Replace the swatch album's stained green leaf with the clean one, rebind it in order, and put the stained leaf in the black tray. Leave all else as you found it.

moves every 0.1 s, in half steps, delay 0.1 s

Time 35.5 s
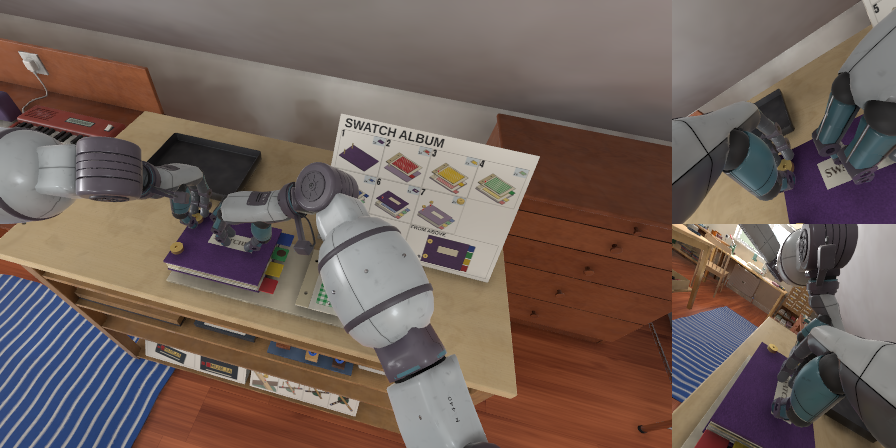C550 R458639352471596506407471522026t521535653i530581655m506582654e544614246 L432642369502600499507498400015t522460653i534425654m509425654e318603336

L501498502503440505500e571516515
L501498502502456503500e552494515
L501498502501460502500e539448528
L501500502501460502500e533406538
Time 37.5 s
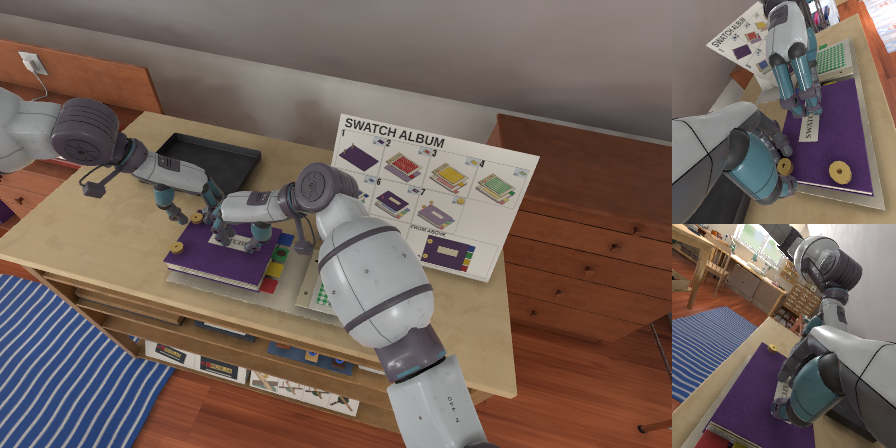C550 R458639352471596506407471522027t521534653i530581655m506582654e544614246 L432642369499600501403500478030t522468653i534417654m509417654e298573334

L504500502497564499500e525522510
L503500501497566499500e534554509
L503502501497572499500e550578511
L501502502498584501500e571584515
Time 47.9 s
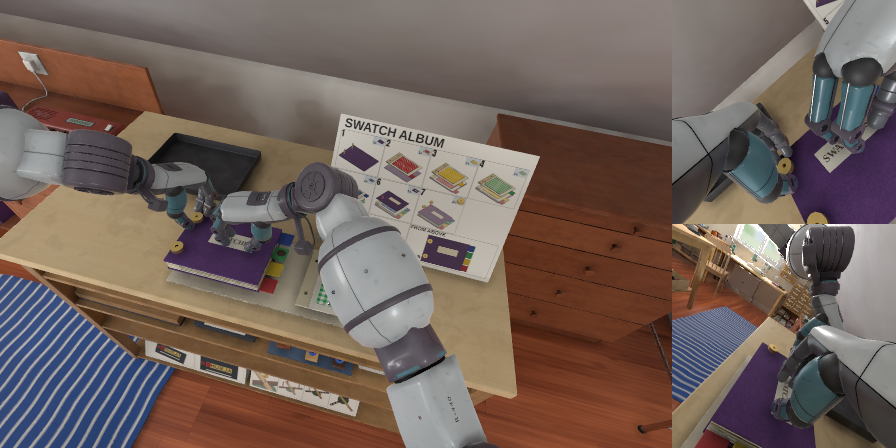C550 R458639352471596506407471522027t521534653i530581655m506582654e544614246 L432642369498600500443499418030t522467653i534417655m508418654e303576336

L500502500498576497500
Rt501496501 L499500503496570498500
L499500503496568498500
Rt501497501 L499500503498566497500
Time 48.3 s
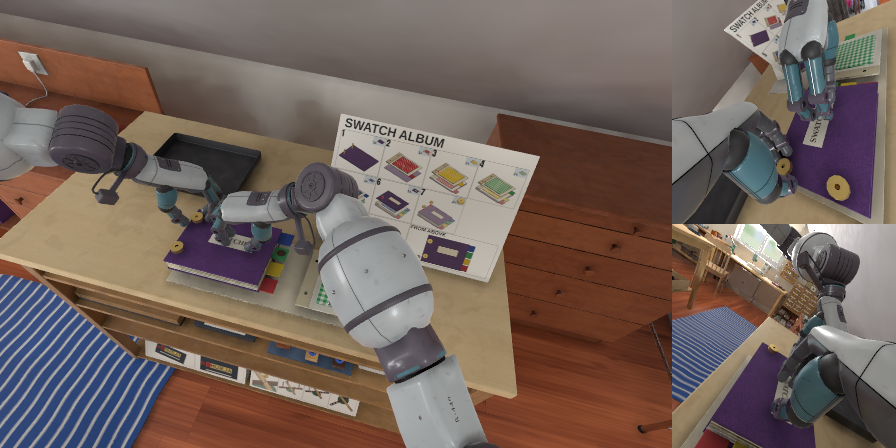C550 R458639352471596506407471522027t521535653i530581655m506582654e544614246 L432642369498600500409499459030t522467653i534417655m509417655e298573334

L499500503498564497500e504498502
L501500502498564497500
L503500501497564499500e527538509
L503502501498566501500e540566511
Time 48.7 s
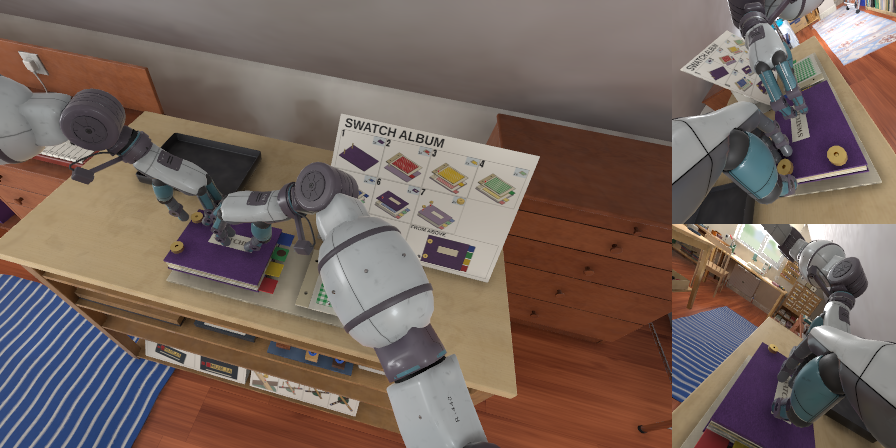C550 R458639352471596506407471522026t521535653i530581655m506582654e544614246 L432641369500600501400500506030t522467653i534417655m509417655e301576335

Rt501496501 L503502501498576501500e557586512
L501502502498590501500e578574520
L501504502498600501500
L504500502498606501500
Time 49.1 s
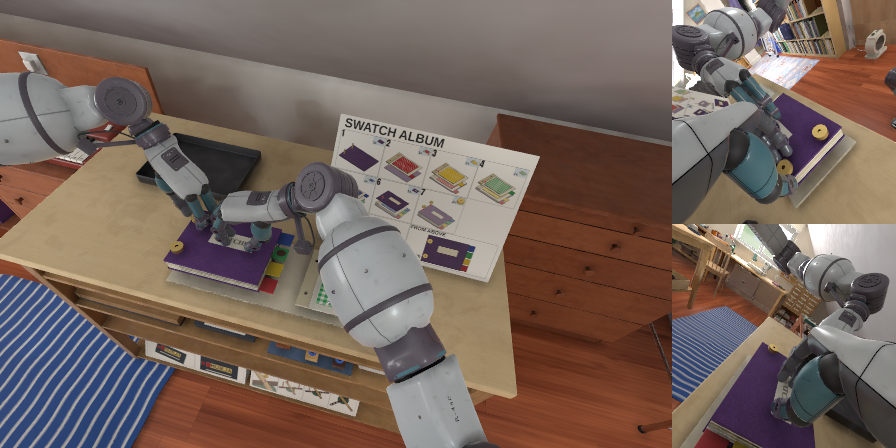C550 R458639352471596506407471522027t521535653i530581655m506582654e544614246 L432642370501600501425500566030t522467653i534417655m509417655e316590339

L503500501498608504500t499496500i500503500m500504500e614492532
L503500501499608506500t499494500i500507500m500508500
L503498501500584504500i500510500m500506500
L504500500499542503500t500498500i500505500m500506500
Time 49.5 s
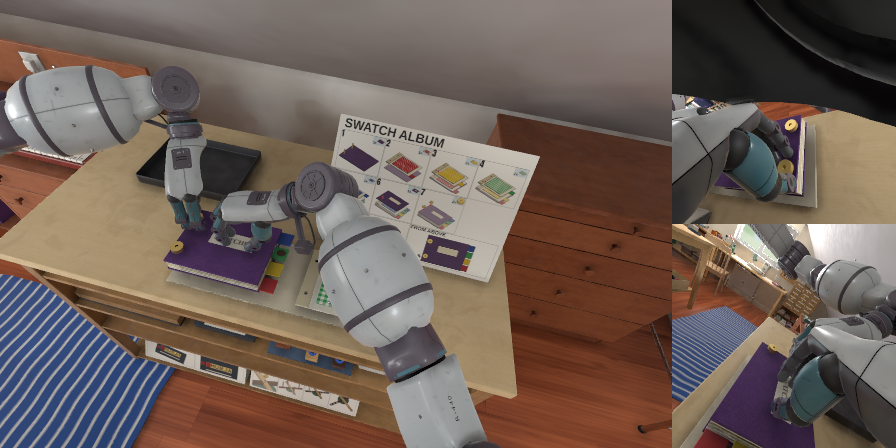C550 R458639352471596506407471522026t522535653i530581655m506582654e544614246 L432642370501600500489500599021t521464654i534423655m509423655e337589344

L502500499t500500499i500505500m500504500
Lt500494498i499501499m500502499
Lt501488497i499503498m500503498
Lt501484496i499504498m499504497
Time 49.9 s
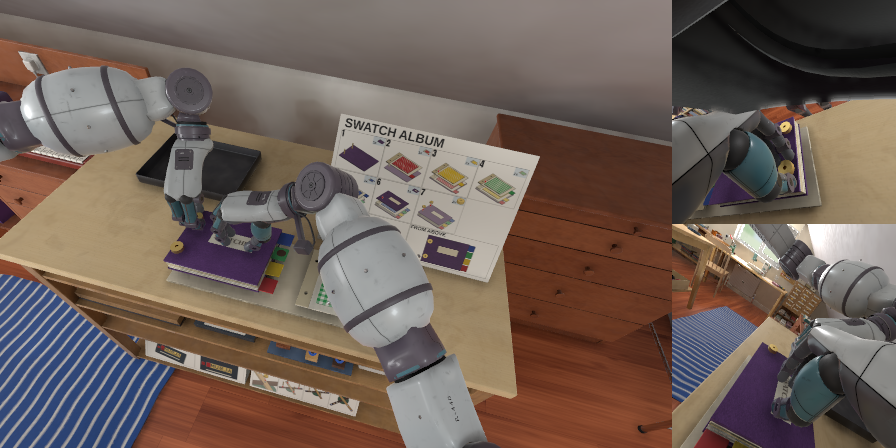C550 R458639352471596506407471522026t522535653i530581655m506582654e544614246 L432642369501600500494500600018t521463653i533425654m509426654e339589344

Lt501487497
L500500500501476502500t501487497i499505499e477496498
L500500500501432502500
Rt500495500 L499500498500402500500e404510478
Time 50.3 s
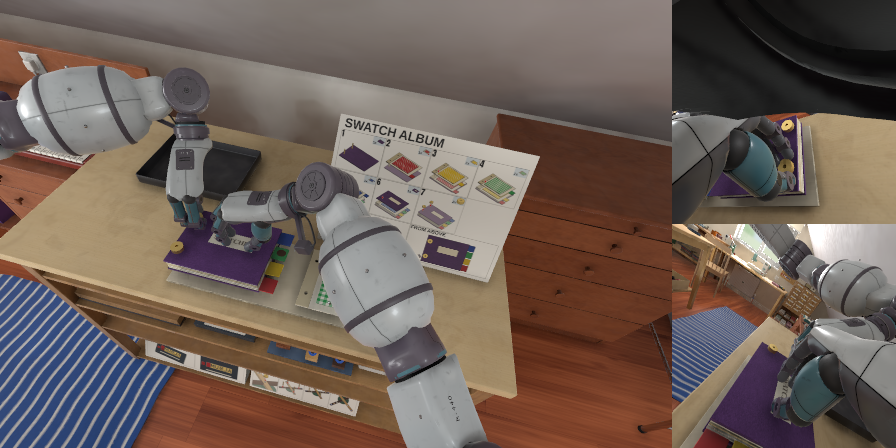C550 R458639352471596506407471522026t522535653i530581655m506582654e544614246 L432642370499600501471499596016t521462653i533424654m508426654e333589344

L499500498501392497500i499506498
L499500498500394496500e389504466
L499500498500400496500e396492466
L499500498501406494500e407478468
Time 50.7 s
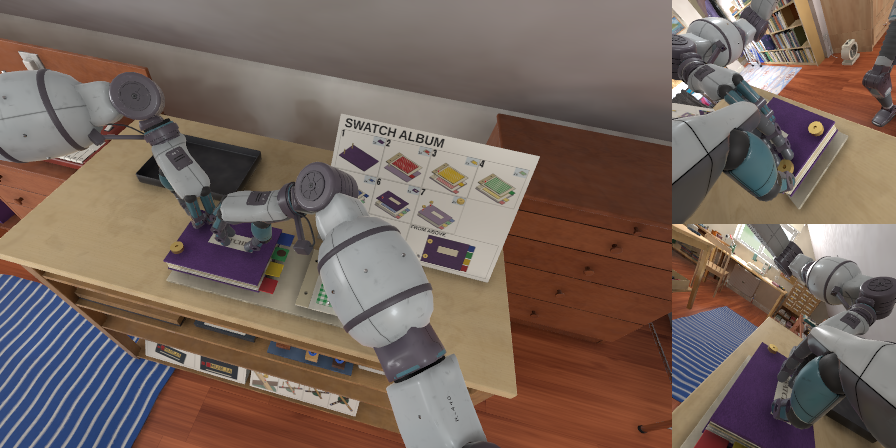C550 R458639352471596506407471522027t522534653i530581655m506582654e544614246 L432642370498600500412498547016t520462653i533425654m508426654e312589338

Rt500497501 L499500498501416494500
L499500498501424497500
L500502500501428497500e458482482
L500500500502430496500e465476486
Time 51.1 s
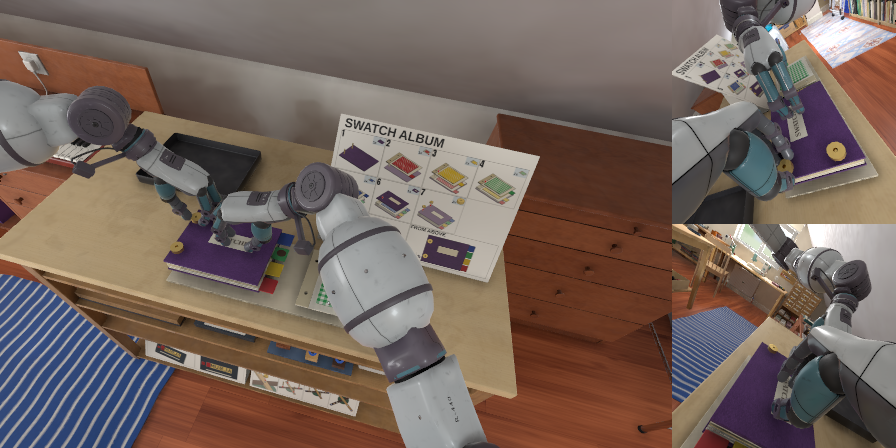C550 R458639352471596506407471522027t521534653i530581655m506582654e544614246 L432642370499600499401499489016t520462653i533425654m508426654e300584333

Rt500497501 L499500498503434498500
L499502498502434499500e491494496
L500502500502430499500
Rt500497501 L500500500502428499500
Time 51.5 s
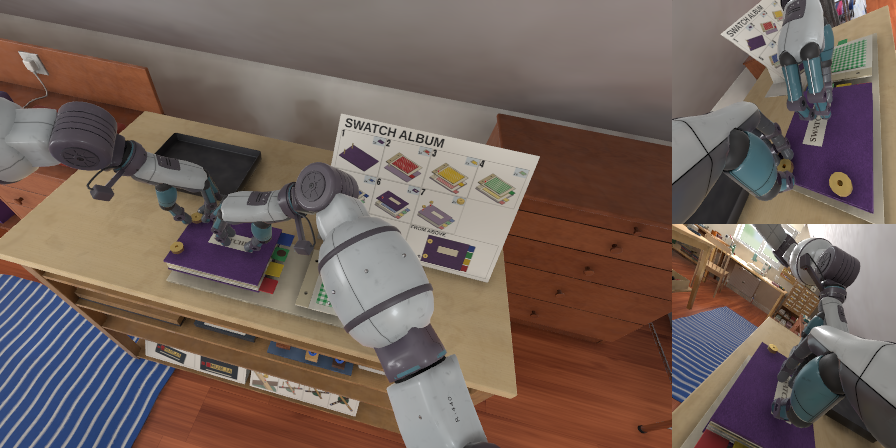C550 R458639352471596506407471522027t521535653i530581655m506582654e544614246 L432642369500600499423500436016t520461653i534424654m508425654e298583333

L500500500503424501500
L501500502501414502500e549518521
L501500502501406502500
L501500502502398503500e591526533
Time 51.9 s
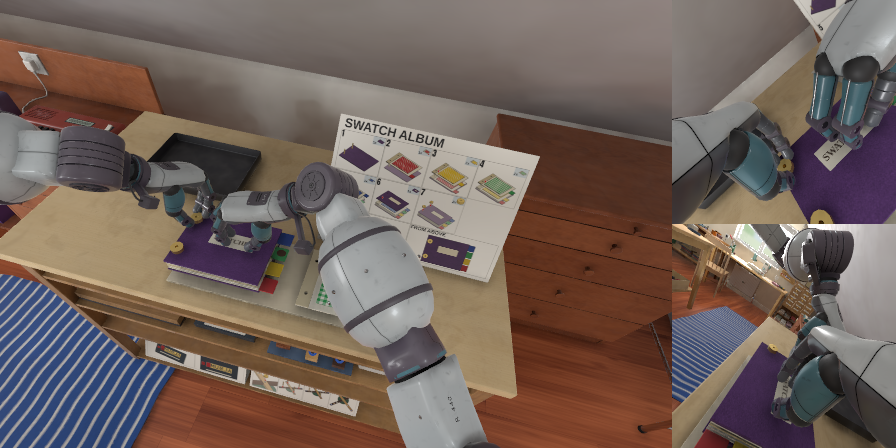C550 R458639352471596506407471522027t521535653i530581655m506582654e544614246 L432642369501600499469499405016t521461653i534424654m508425654e307587336

L501500502502394503500
L501498502502410503500e599526526
L501498502503432505500
L498498501502442503500e570512513
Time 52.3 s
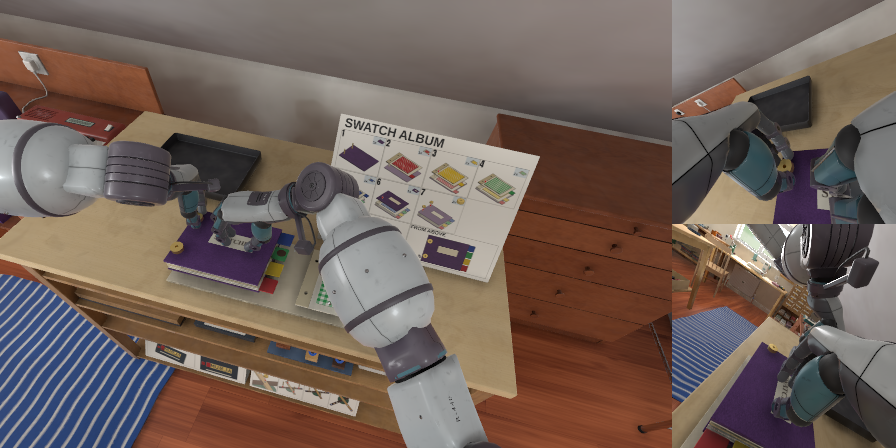C550 R458639352471596506407471522026t522535653i530581655m506582654e544614246 L432642369502600500535499406016t521461653i534424654m508425654e326593341

L498498501500446504500t502490497m500504499e557472519
L499498503500466504500t501496499i500503499m500502500e536448520
L499498503499490503500t499500500i500499500m500499500e510456513
Rt499496500 L498500501498534501500t500501500
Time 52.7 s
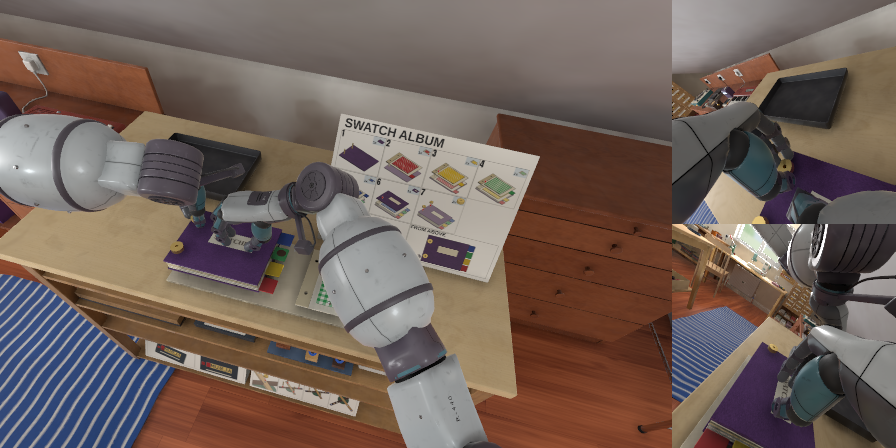C550 R458639352471596506407471522026t521535653i530581655m506582654e544614246 L432642369500600500557500418018t521462653i534424654m508425654e333587344

L498500501500580500500i500499500m500499500e424466488
L497500499500604500500t500501500i500499500m500499500
Rt499495501 L497500499499610498500t500502500i500497500m500497500e387468469
L497502499499606498500t500505500i500495500m500494500
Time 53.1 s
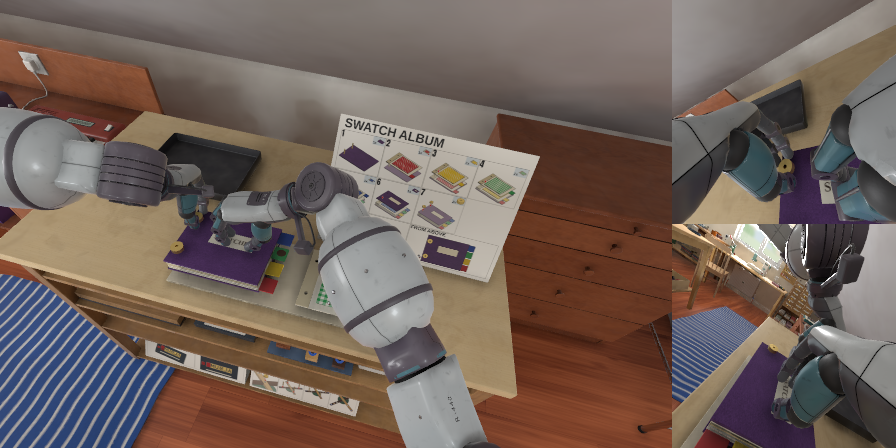C550 R458639352471596506407471522027t521534653i530581655m506582654e544614246 L432642369498600500491500400021t521464654i534422654m508423654e315579341

L500500500498602497500t500504500m500494500e407478464
Rt500497501 L500500500498594497500t500502500i500497500m501496500
L498500501500582496500
L500502500497574495500e463486483
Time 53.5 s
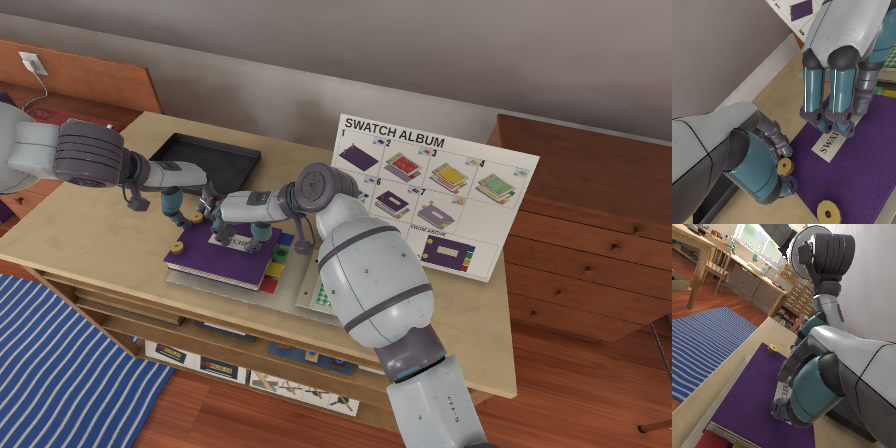C550 R458639352471596506407471522027t521535653i530581655m506582654e544614246 L432642369498600501429499429030t521468653i534417654m509418654e300575335

L499500503498570497500
L500500504498568497500
L501500502498566497500
Rt500496500 L501500502498564497500
